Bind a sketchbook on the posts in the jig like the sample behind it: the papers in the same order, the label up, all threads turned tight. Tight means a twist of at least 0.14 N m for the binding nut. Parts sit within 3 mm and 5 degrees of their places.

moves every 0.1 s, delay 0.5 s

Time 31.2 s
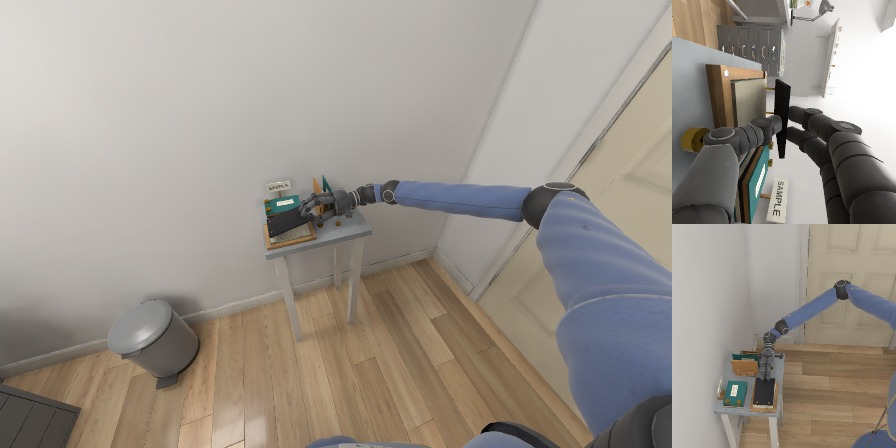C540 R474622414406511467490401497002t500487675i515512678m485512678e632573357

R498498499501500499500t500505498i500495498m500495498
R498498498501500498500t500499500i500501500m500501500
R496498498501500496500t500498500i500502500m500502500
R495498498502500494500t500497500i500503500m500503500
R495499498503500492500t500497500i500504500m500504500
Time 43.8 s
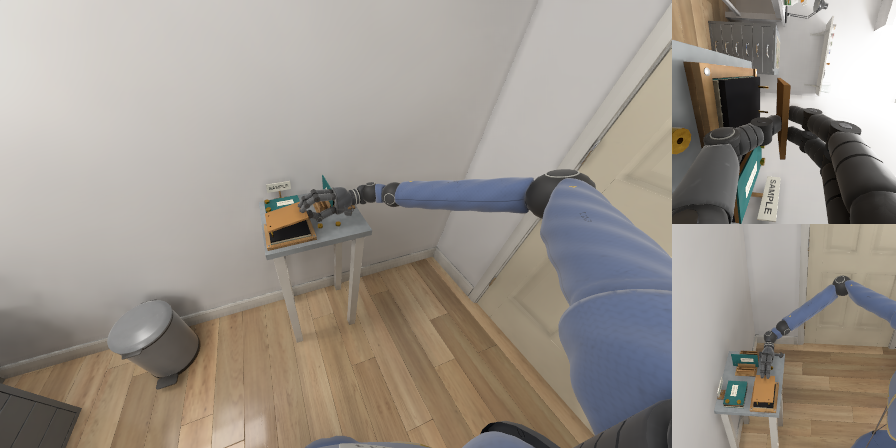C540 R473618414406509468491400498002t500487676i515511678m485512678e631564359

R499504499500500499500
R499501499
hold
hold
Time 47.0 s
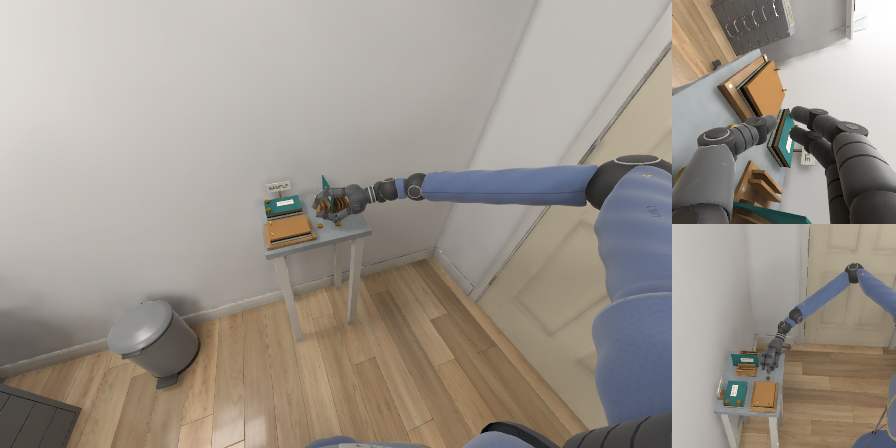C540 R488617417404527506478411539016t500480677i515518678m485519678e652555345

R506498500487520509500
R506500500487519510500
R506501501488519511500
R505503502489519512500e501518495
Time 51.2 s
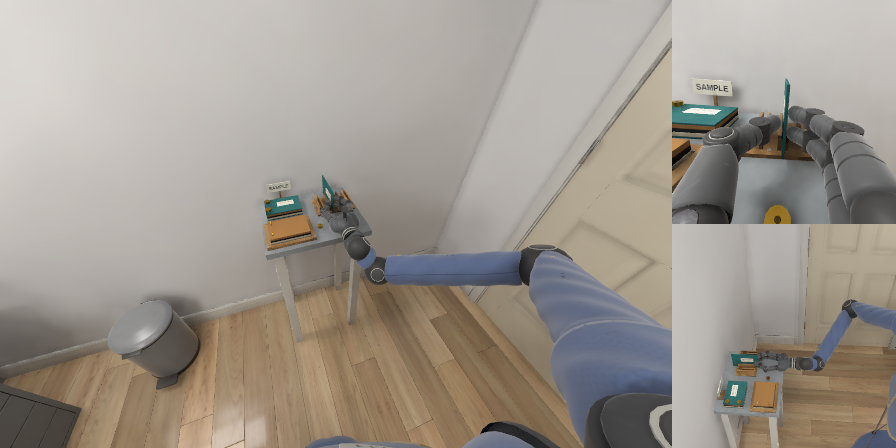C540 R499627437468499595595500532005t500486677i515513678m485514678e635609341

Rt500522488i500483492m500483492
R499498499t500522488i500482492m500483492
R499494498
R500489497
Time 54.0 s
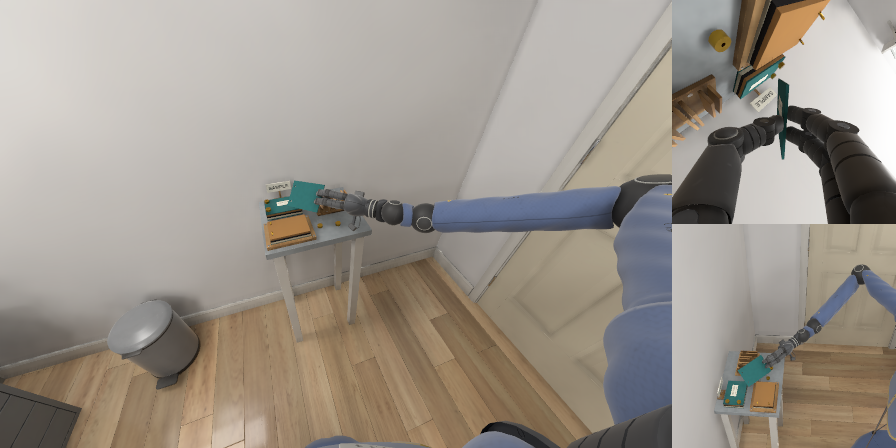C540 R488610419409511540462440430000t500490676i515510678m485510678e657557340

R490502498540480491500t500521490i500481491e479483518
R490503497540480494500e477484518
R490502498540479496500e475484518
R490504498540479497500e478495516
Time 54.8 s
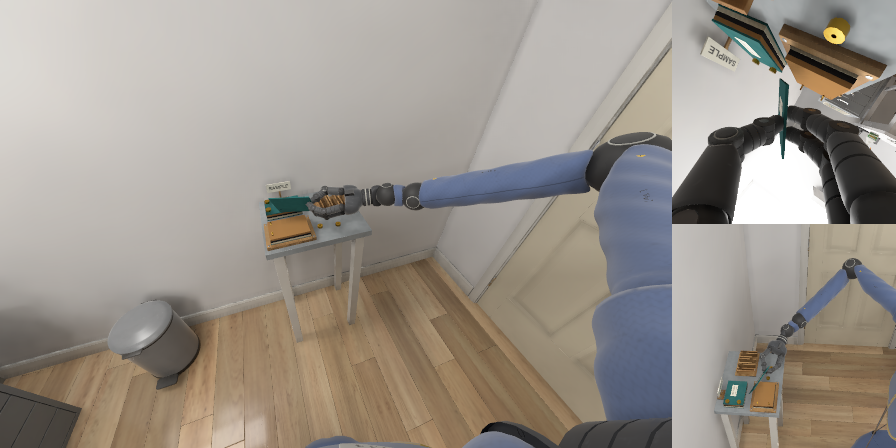C540 R480613416402518500511555417000t500490676i515510678m485510678e642541353

R491504499531482505500e474496514
R494502499522487504500e487507508
R497500499512493502500e495507503
hold
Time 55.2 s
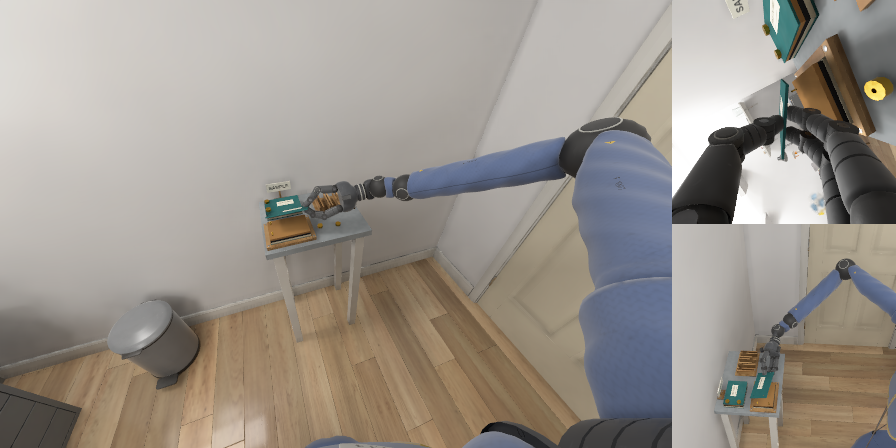C540 R476615415405523480528591470000t500490677i515510678m485510678e630537360

hold
hold
R499499499
hold
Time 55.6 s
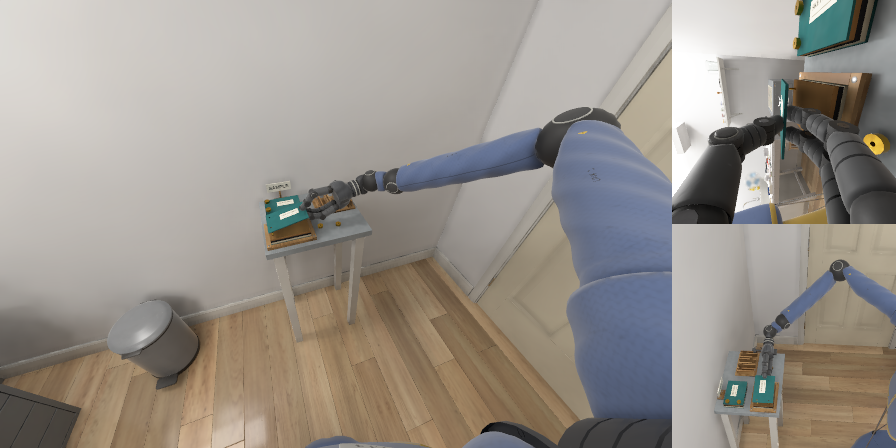C540 R474617414409527469525596509000t500490677i515510678m485510678e623535364

R500501499500501500500e503508499
R500503498e505513499
R500506498499502500500e506515498
R500508498e504516500
R500508499e502514500
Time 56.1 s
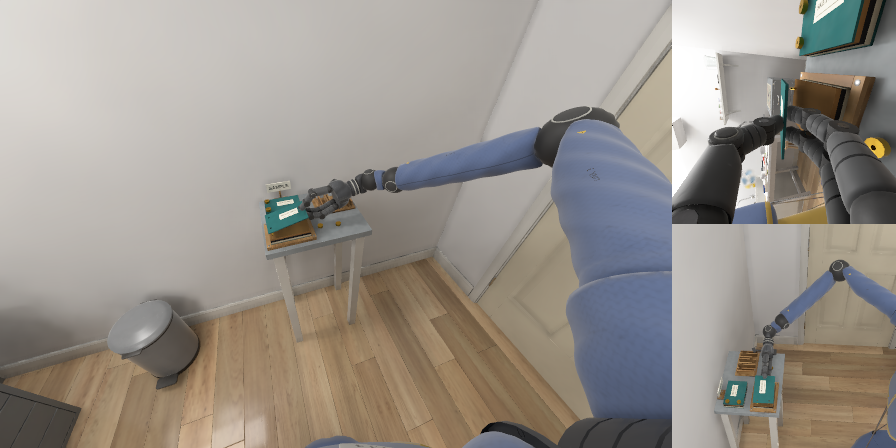C540 R474617415409527469525596509000t500490677i515510678m485510678e623535364

R499507499500501500500
R499506499
R499505498
R499504498500500499500
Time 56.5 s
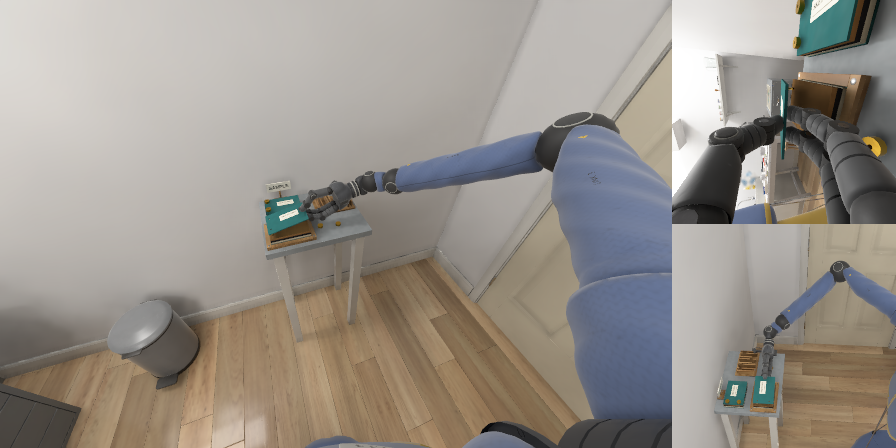C540 R474620414408526471525596507000t500490677i515510678m485510678e625540363

R499502499
hold
R499499499
hold
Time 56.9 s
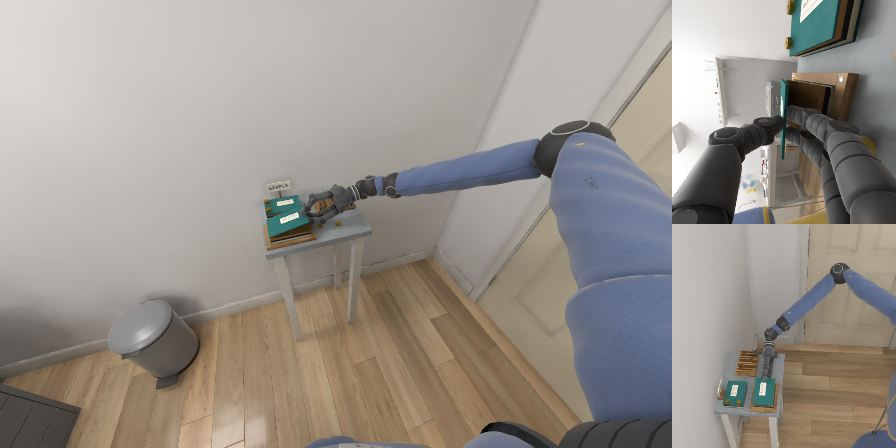C540 R474623414408526472525596507000t500490677i515510678m485510678e625542363

hold
R498498499501500499500t500511496i500490496m500491497
R497498498501500497500t500499500i500499500m500499500
R495498497501500496500t500499500i500501500m500501500
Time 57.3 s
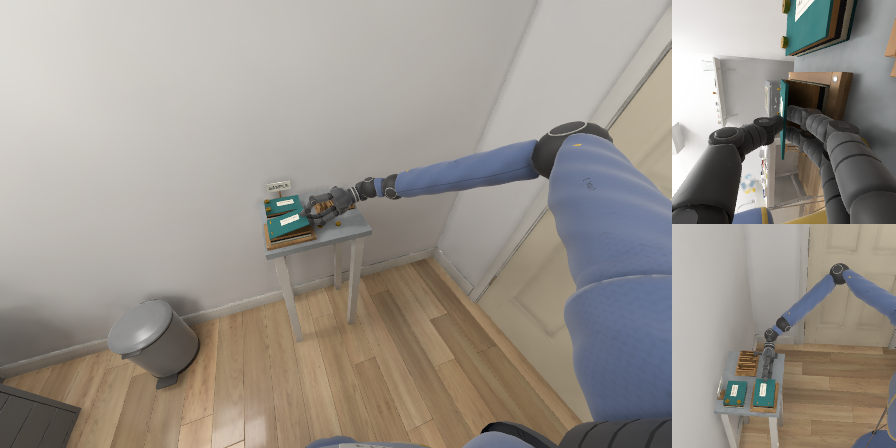C540 R474624414408527472526596507000t500490677i515510678m485510678e625542363

R494499497502500495500t500498500i500503500m500503500
R497499498502500495500t500497499i500504499m500504499
R503498501501500496500t500492499i500507499m500508499e501496499
R510498503m500506500e508505496
R514497504e510506495
R515495504501500499500i500501500m500500501e510503495
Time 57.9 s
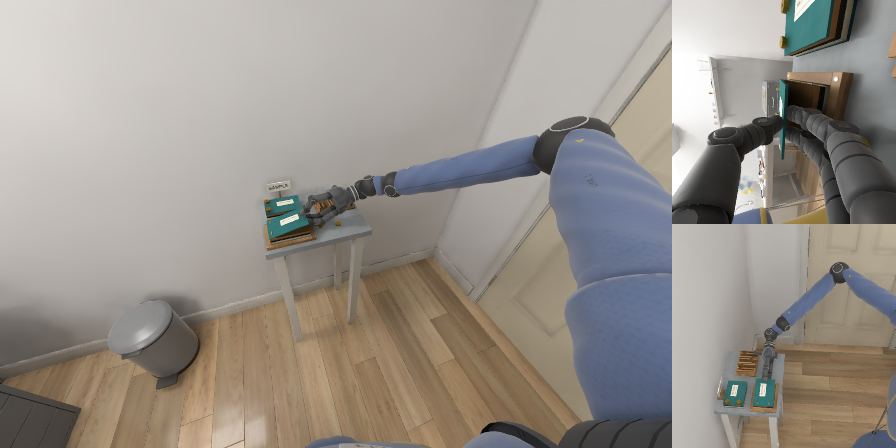C540 R473624414409531472530595508002t500488677i515512679m485512678e623538364

R514491504501500498500m500499500e506493496
R511489503502500493500e501480497
R508488502504500488500e496471498
R504488500506500482500e490463499
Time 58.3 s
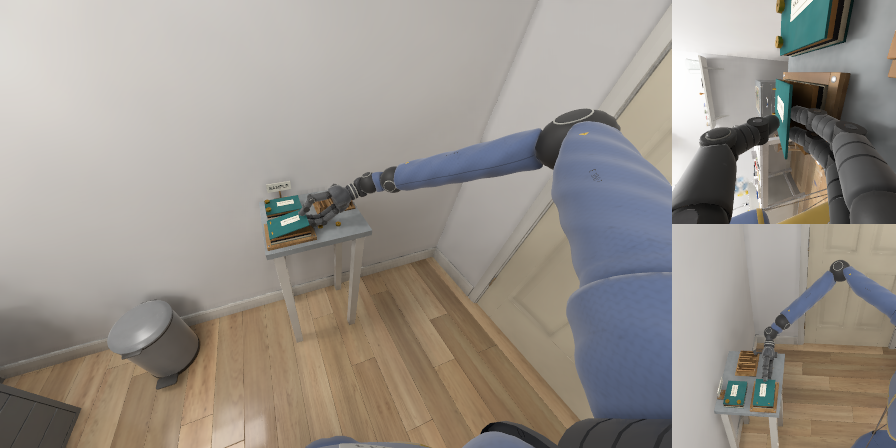C540 R476624415411535473534594510016t500480676i515518678m485519678e626536363

R500490497507499478500e483461501
R498490497507500476500e476461503
R498492498507500475500e468456504
R499492498508500474500e459453505
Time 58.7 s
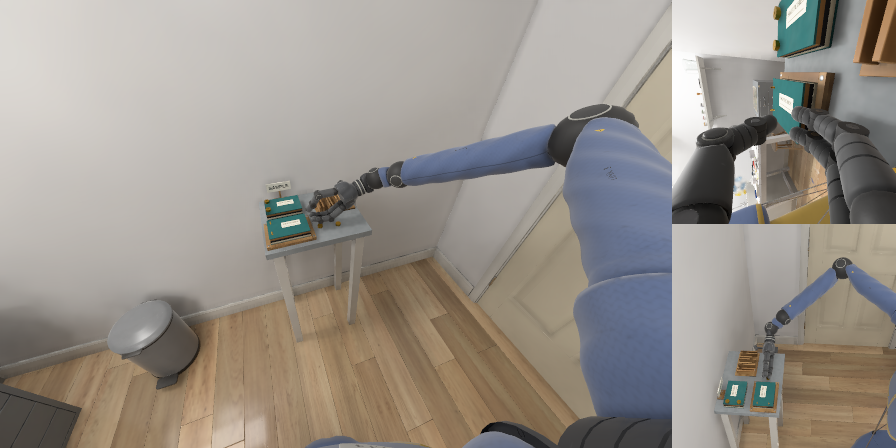C540 R482621417413542474540591512017t500480676i515519678m485519678e627529360

R498491498508499474500e455457505
R498492497508499475500e450458504
R498493497508500476500e447464504
R498493498506500480500e455477505
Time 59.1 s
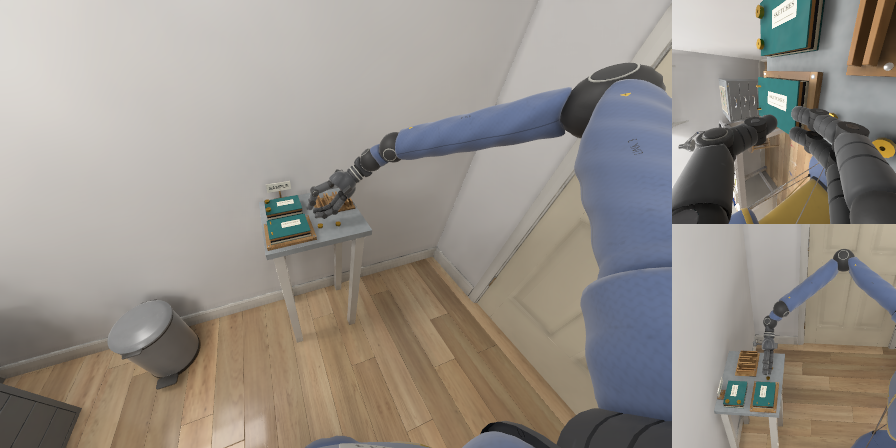C540 R483618417433571480569570520017t500480676i515519678m485518678e619511361

R498495498504500485500e464485504
R499497499502500491500e477491503
R498499498501500496500
hold
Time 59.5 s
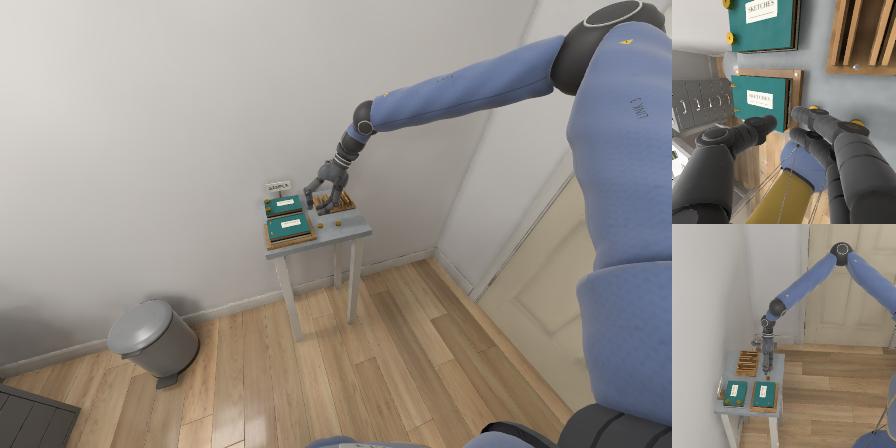C540 R484616417462592489588539527017t500480676i515519678m485518678e601494362

hold
R499498499
hold
Rt500497502i500503501m500504501
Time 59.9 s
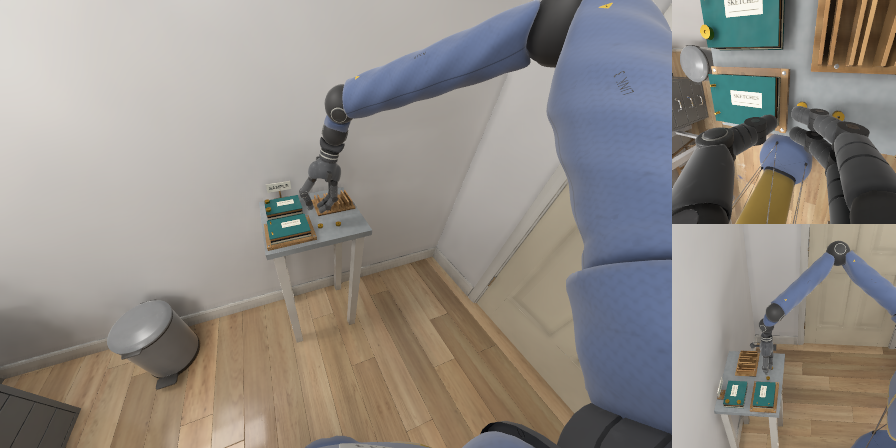C540 R484615417475597492592526528017t500480676i515519678m485518678e592489363

Rt500480507i500520506m500521506
Rt500458507i500542506m500546506
Rt500444500i500554502m500550502
Rt500450494i500545496m500548495
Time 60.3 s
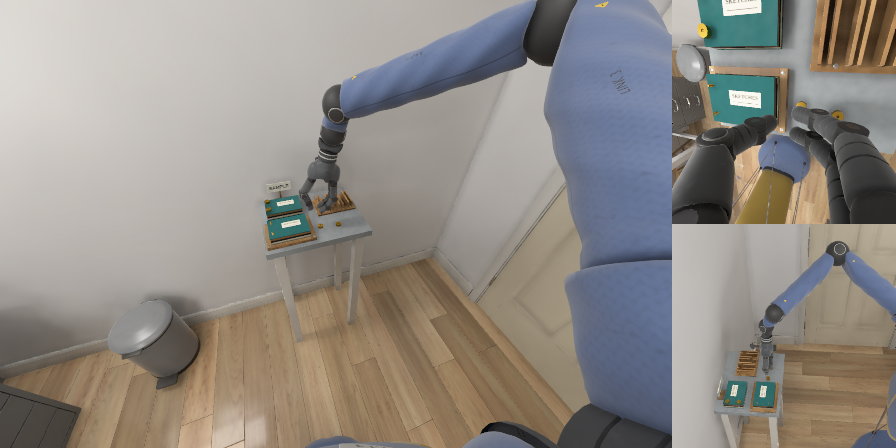C540 R484615416476597493593525528017t500480676i515519678m485518678e591489363

Ri500532493m500531493
Rt500486496i500517495m500517495
Rt500495498
hold
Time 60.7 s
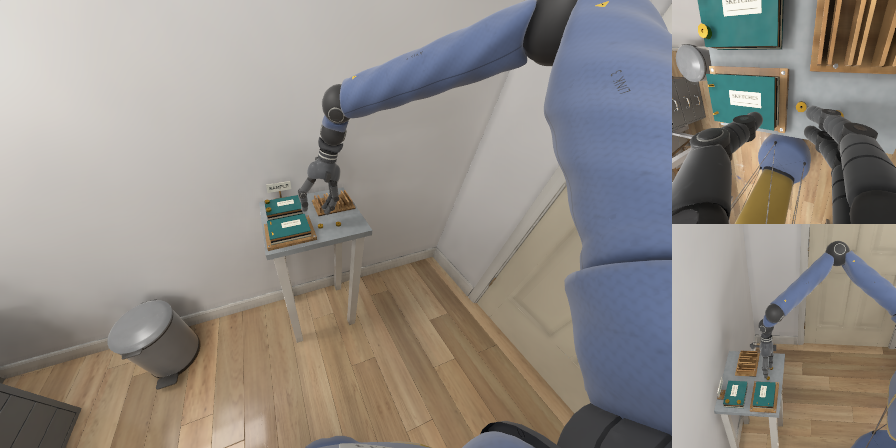C540 R484615416476597493593525528114t500430683i515567684m485566684e591489363

R499499499500502500500t500508499i500492499m500492499
R499500498500506499500t500512500i500489500m500489500
R500500498500512498500t500511499i500489499m500489499
R500500498501517497500t500509500i500489500m500489500
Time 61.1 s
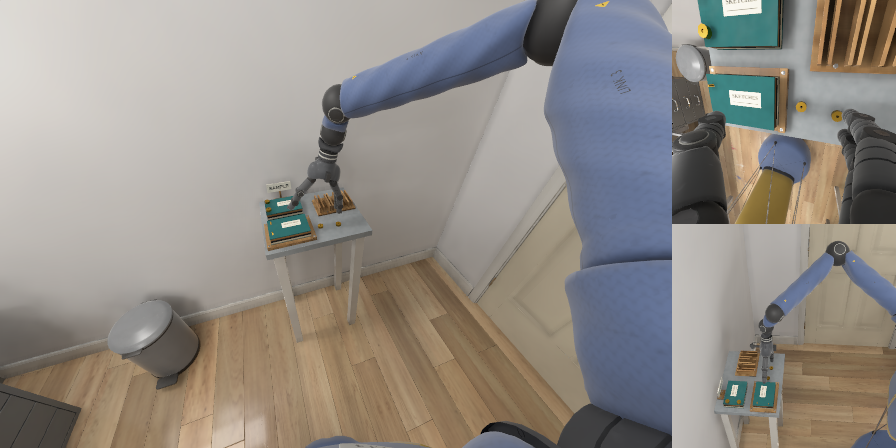C540 R484615416476597493593525528152t500409677i515589679m485589679e591489363

R500501498501520496500t500507500i500489500m500489500
R499501498500521496500t500506500i500488500m500488500
R499501499500521496500t500506500i500489500m500489500
R499501499500521496500t500507500i500489500m500489500
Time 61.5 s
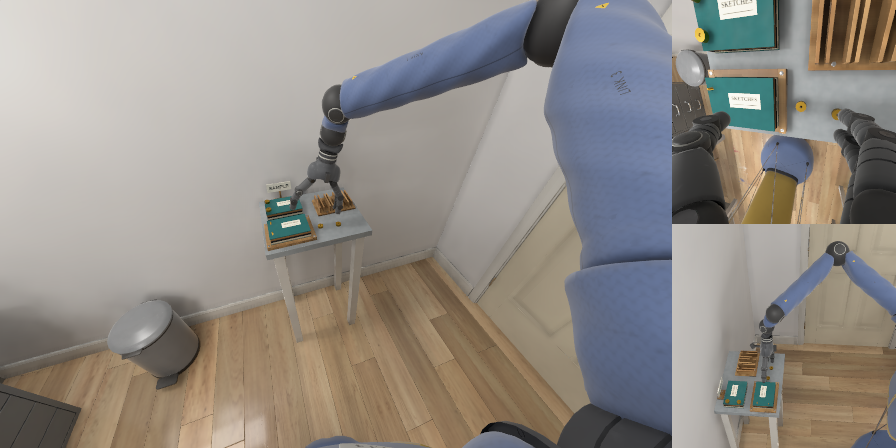C540 R484615416477597496596524516134t500421677i515577678m485577678e592490363

R500501498499521496500t500508500i500489500m500488500e489502503
R500501498499521496500t500508500i500489500m500488500
R500500499499521496500t500509500i500488499m500488499
R500501499498521496500t500509500i500488494m500488493
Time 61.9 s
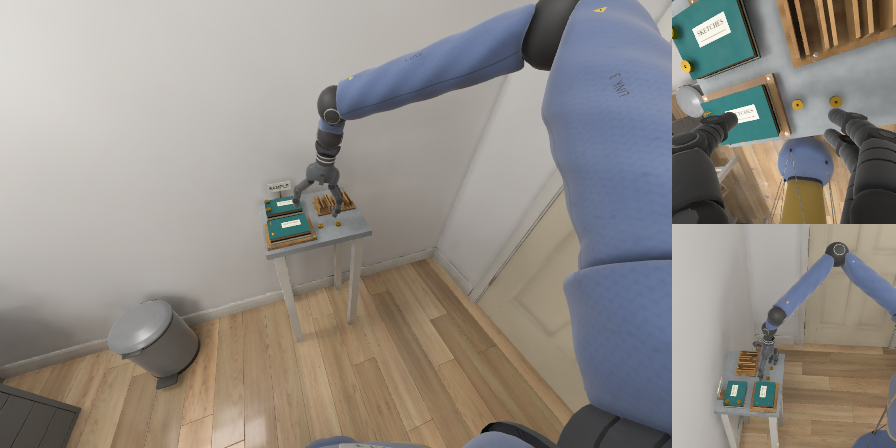C540 R485616416481598502598519489113t500428677i515564678m485564678e591491364

R499501499498521496500t500509500i500488488m500488487
R499501499498521496500t500509500i500487484m500488484
R500501499498521496500t500509498i500489488m500489489
R500501499497521497500t500511491i500490494m500490495
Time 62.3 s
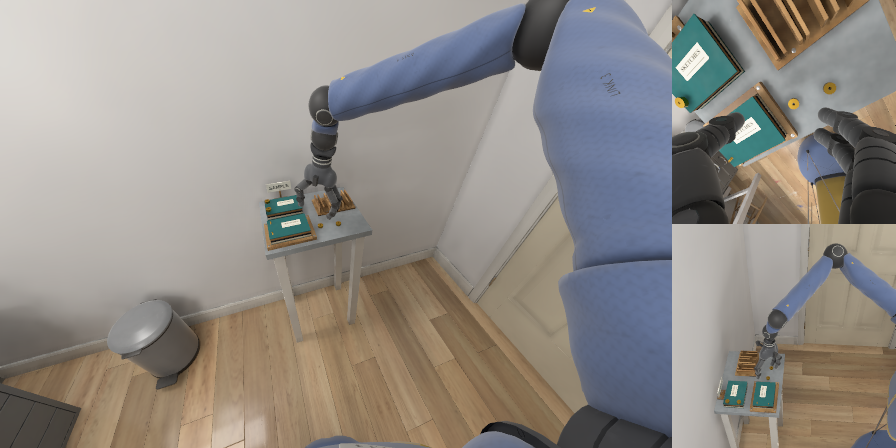C540 R485617416489599505588512455086t500440677i515548677m485548677e587491365

R500501499497520498500t500512486i500491499m500491499e490507505
R500502499498519497500t500512485i500494500
R500505499498516498500t500511490i500496500m500496500
R500508499498512498500t500508495
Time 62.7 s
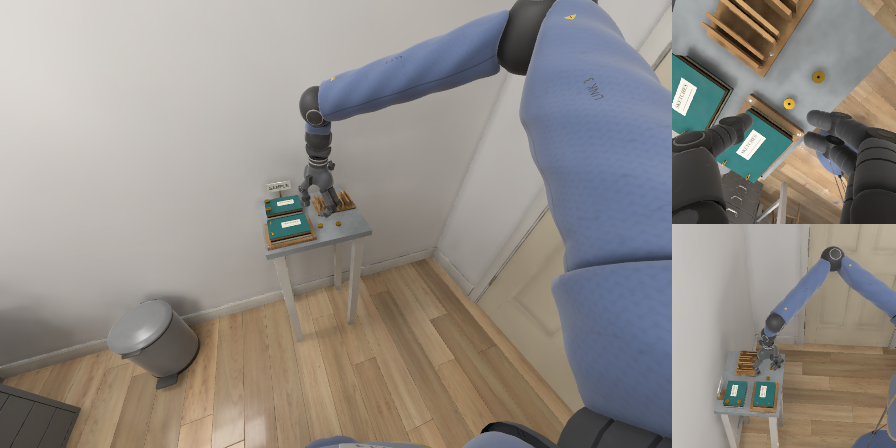C540 R486618416495600504573506432061t500450677i515533662m485533662e582493367

R500510500499507499500t500506499
R499512499t500505500
R499514499t500504500
R499514499t500504499i500498499m500498499
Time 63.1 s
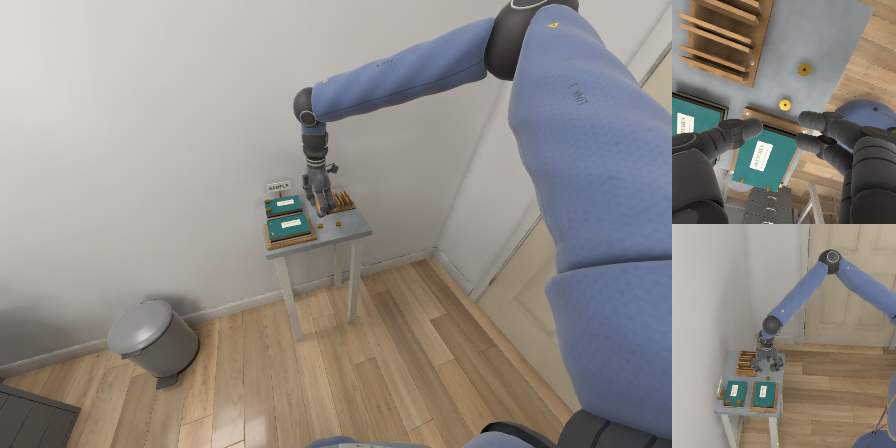C540 R486620416499600501551501414036t500466660i515525661m485524660e579496369

R499514499t500502500i500499500m500500499
R499514499
R500513499m500501500
R500510499e498505502
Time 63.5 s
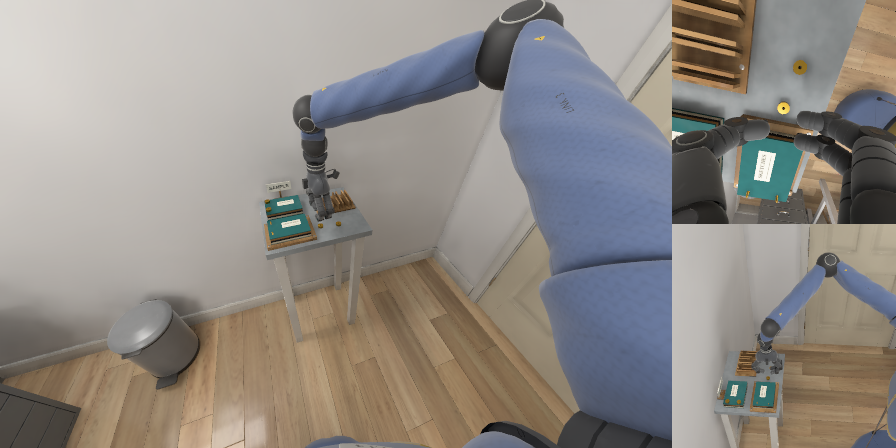C540 R486626416500600500545500411028t500473658i515524660m485523660e578500370

R499505498e497502501
Re498503501
R499499499
hold
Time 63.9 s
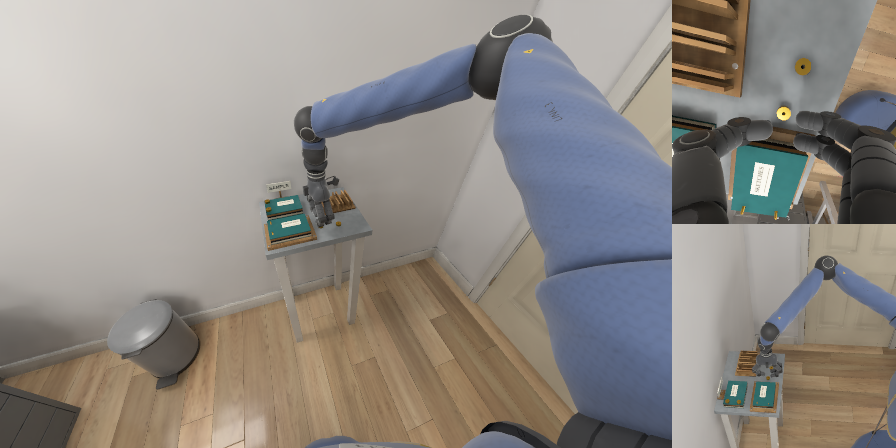C540 R486632416500600500546500411026t500475658i515523660m485523660e578504372

hold
R500502500
R501506502
R501510503
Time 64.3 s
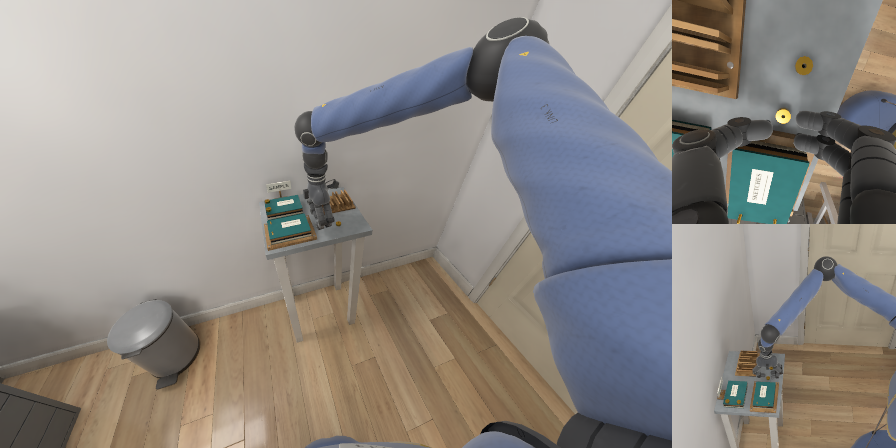C540 R486633416500600500546500411026t500475659i515523660m485523660e577504372

R500511502
R500511500
R500510499
R500508499
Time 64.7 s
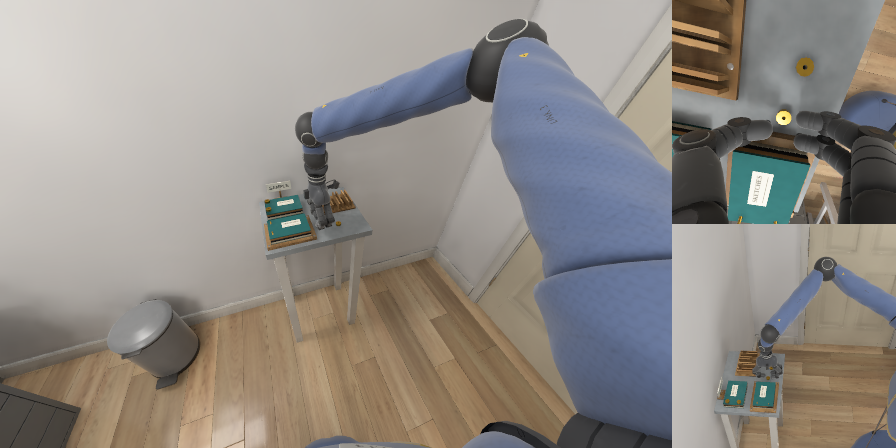C540 R487636417500600500546500411026t500475659i515523660m485523660e577505372

R500505500
hold
hold
Rt500504500i500496500m500496500
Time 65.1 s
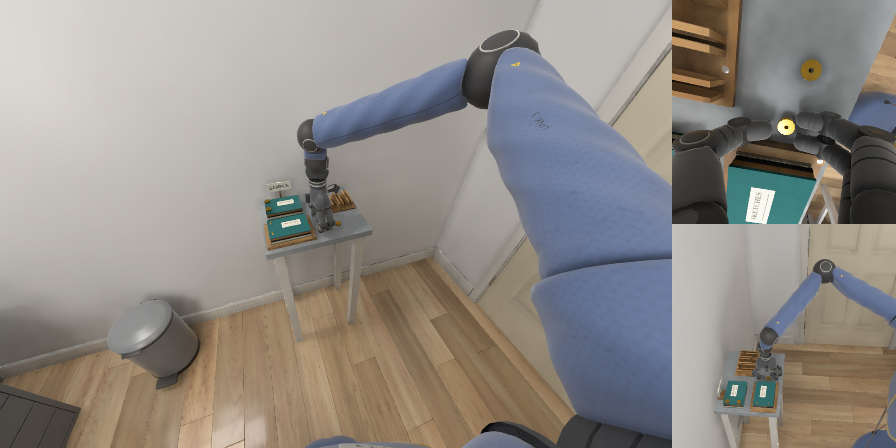C540 R487641418500600500546500411026t500475659i515523660m485523660e577509373

Rt500505500
R499501499i500496500m500496500
Rt500503501i500496501m500496501
Rt500502501i500496501m500496501
Rt500503501i500496501m500496501
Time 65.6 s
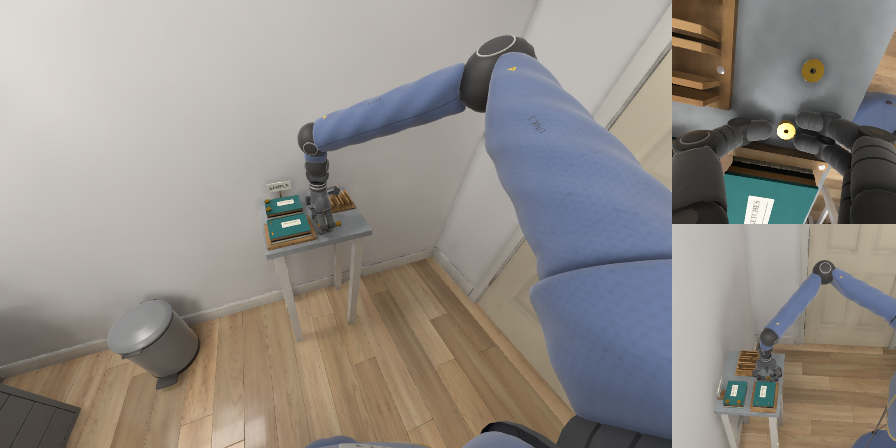C540 R487641418500600500546500411024t500476658i515522660m485523659e577509374

Rt500503500i500495500m500495500
R500501499500500499500t500499500i500495500m500499500
Rt500500499i500500499
Rt500502499i500500499m500499500
